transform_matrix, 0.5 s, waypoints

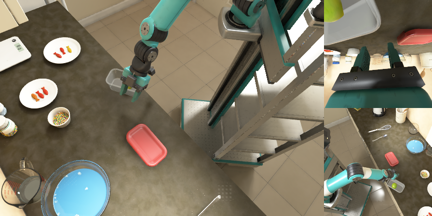R 680 279 1000, 30 47 -83, -89 46 -6, 45. Camera 582 713 1696, -4 -49 -87, -99 -6 8
matrix: -0.352 -0.887 0.298 0.680 -0.757 0.457 0.468 0.279 -0.551 -0.061 -0.832 1.000; gripper: 0.045

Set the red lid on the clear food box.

matrix: -0.423 -0.747 0.513 0.650 -0.551 0.661 0.509 0.372 -0.719 -0.067 -0.692 0.995; gripper: 0.034
